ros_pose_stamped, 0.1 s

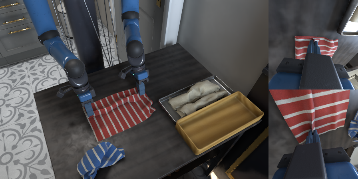R 450 -174 23, 31 0 -95, 95 0 31, 4. L 449 87 22, 31 0 -95, 95 0 31, 3. Base. Camera 1011 -235 790, -58 29 -76, 46 89 -1
right_pose: {position: {x: 0.4497, y: -0.1744, z: 0.0234}, orientation: {x: 0.698, y: 0.699, z: 0.110, w: 0.109}}
right_gripper: {position: 0.0040}
left_pose: {position: {x: 0.4493, y: 0.0875, z: 0.0222}, orientation: {x: 0.698, y: 0.699, z: 0.109, w: 0.111}}
left_gripper: {position: 0.0026}
base: {forward: 0.0000, left: 0.0000, turn_left: 0.000}

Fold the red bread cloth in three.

right_pose: {position: {x: 0.4498, y: -0.1745, z: 0.0248}, orientation: {x: 0.698, y: 0.699, z: 0.110, w: 0.109}}
right_gripper: {position: 0.0188}
left_pose: {position: {x: 0.4494, y: 0.0875, z: 0.0240}, orientation: {x: 0.699, y: 0.698, z: 0.109, w: 0.111}}
left_gripper: {position: 0.0203}
base: {forward: 0.0000, left: -0.0001, turn_left: 0.000}
